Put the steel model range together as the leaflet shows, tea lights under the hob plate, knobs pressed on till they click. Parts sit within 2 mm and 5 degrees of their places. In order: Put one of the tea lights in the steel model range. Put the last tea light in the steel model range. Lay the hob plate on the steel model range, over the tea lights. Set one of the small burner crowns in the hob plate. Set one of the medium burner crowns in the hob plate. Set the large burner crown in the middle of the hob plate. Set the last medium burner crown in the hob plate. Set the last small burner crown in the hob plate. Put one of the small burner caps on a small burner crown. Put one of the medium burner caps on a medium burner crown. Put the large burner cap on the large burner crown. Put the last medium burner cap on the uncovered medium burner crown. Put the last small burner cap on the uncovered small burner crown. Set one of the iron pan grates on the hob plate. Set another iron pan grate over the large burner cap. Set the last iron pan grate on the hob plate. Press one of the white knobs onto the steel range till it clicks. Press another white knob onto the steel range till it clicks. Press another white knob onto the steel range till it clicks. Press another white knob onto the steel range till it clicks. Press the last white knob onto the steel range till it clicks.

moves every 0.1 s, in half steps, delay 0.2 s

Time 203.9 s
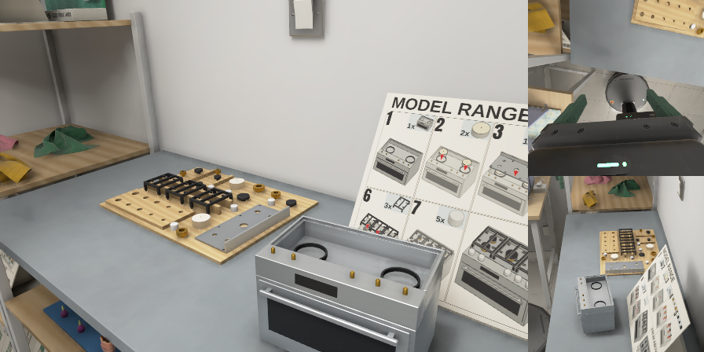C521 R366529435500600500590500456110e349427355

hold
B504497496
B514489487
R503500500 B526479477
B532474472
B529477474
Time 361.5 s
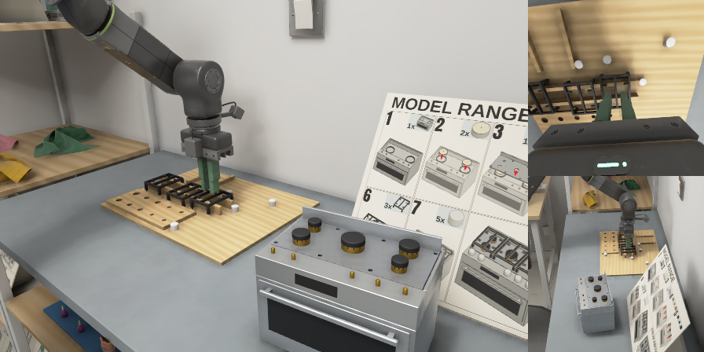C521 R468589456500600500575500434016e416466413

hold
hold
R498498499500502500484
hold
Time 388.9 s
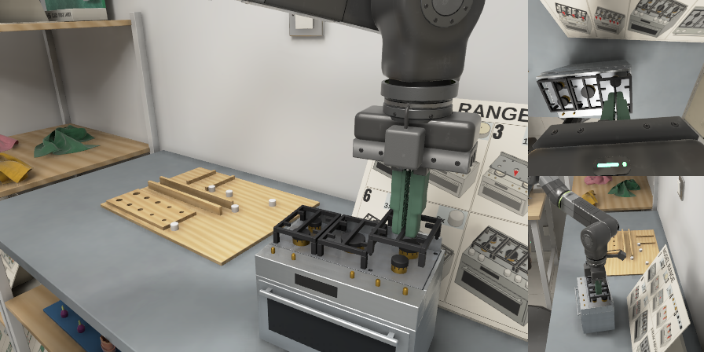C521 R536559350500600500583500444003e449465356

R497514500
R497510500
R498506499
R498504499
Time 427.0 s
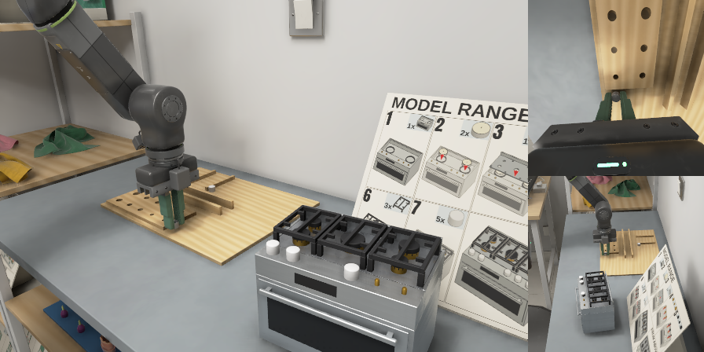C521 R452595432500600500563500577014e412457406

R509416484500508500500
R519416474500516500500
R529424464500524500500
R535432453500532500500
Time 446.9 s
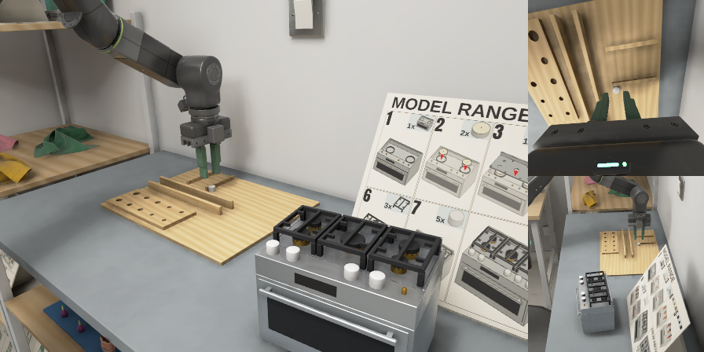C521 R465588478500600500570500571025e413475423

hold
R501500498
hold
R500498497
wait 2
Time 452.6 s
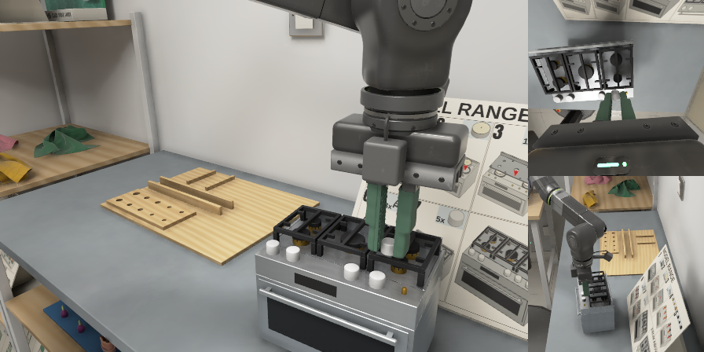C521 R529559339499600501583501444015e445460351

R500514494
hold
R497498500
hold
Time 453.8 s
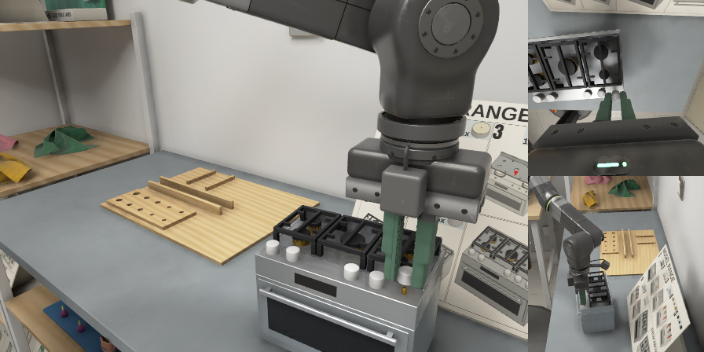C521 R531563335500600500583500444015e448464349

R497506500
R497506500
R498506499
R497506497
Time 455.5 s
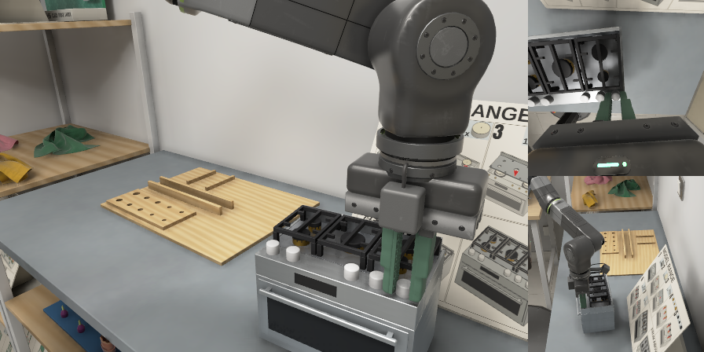C521 R531567335500600500583500444015e449465349

R497498500501500498504
hold
R498496499
R498486499
R496472502
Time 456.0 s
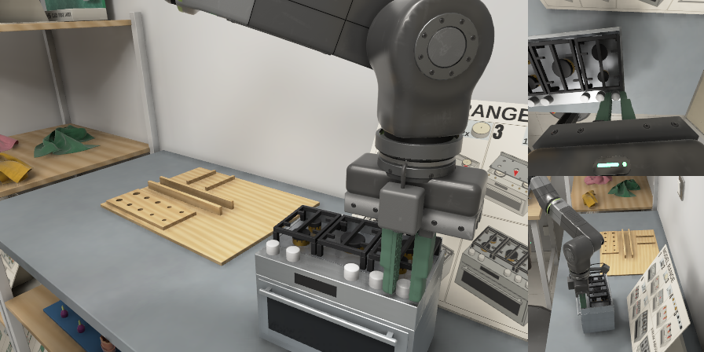C521 R531566335500600500583500444020e449465349

R495450503
R495436509500500500540
R491424526500500500540
R482422545500500500540
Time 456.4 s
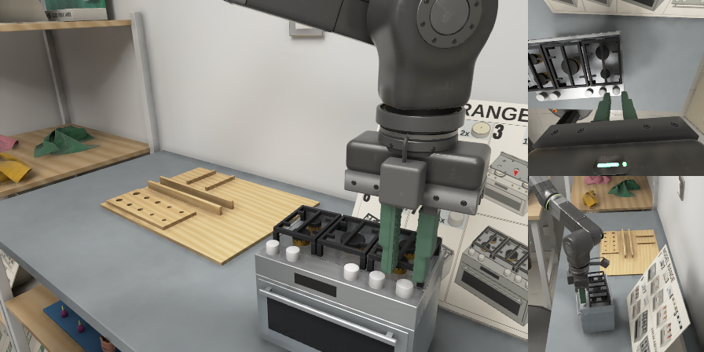C521 R531559336500600500583500444019e448463349

R476430564500500500540
R474442573500500500540
R477452570500500500540
R479460558500500500526
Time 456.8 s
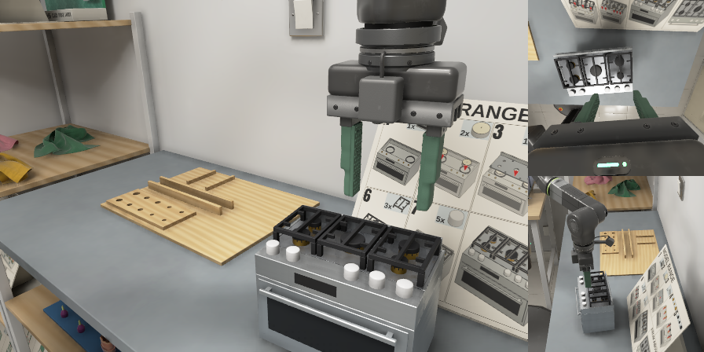C521 R527544347500600500583500444073e440456353

R483472541
R488482526
R494490513
R496494505
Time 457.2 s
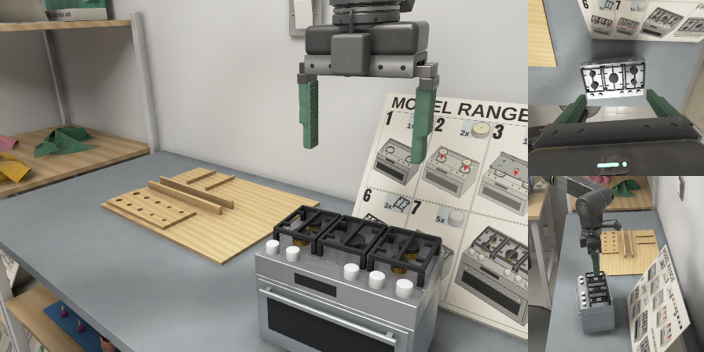C521 R524537358501600500583499444110e435451358

hold
hold
hold
hold
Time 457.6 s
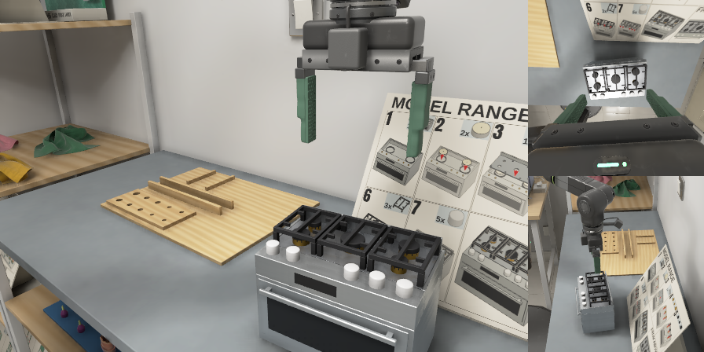C521 R524536359500600500583500444110e434451359

hold
hold
hold
hold
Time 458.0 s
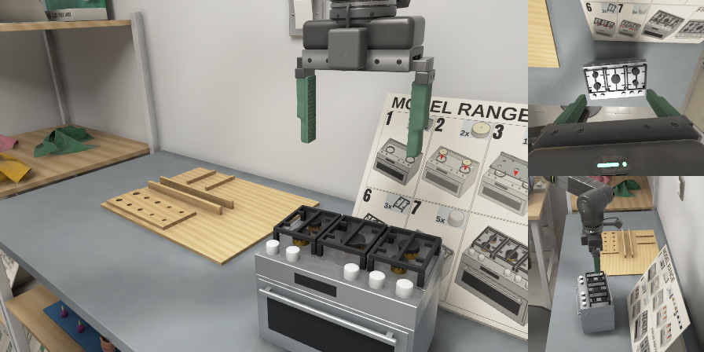C521 R524536359500600500583500444110e434451358

hold
hold
hold
hold
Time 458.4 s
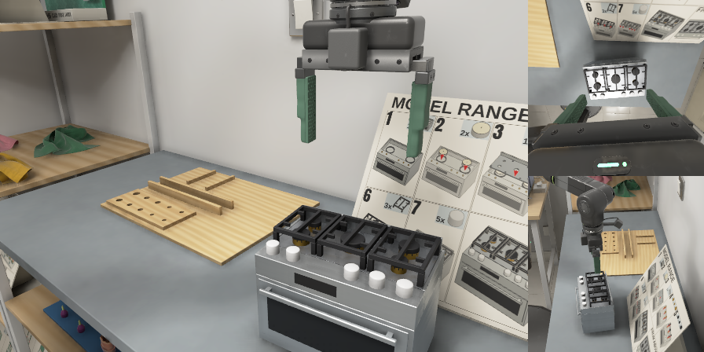C521 R524536359500600500583500444110e434451358

done
